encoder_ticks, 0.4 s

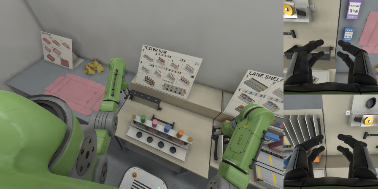R joints 12 -24 80 54 126 141 23, 461 -278 197, 0 1 -100, 0 100 1, 36, tips 19 -26 147, 18 26 147, -18 25 146, -18 -26 147. L joints 20 -7 74 38 49 -133 -61, 508 351 196, 0 0 -100, -1 100 0, 36, tips 19 26 146, 18 -26 146, -18 -26 146, -18 26 147. Torso joints 817. Base. Camera 101 30 856, 55 24 -80, 40 -92 0
2189,1771,2953,2661,3482,3652,2312,36,19,-26,147,18,26,147,-18,25,146,-18,-26,147,2274,1967,2892,2480,2604,539,1358,36,19,26,146,18,-26,146,-18,-26,146,-18,26,147,817,0,0,2048

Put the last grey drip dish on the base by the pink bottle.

2240,1798,2940,2641,3489,3635,2272,36,19,-26,147,18,26,147,-18,26,147,-18,-26,147,2274,1966,2892,2481,2604,539,1358,36,19,26,146,18,-27,146,-18,-27,147,-18,27,147,817,0,0,2048
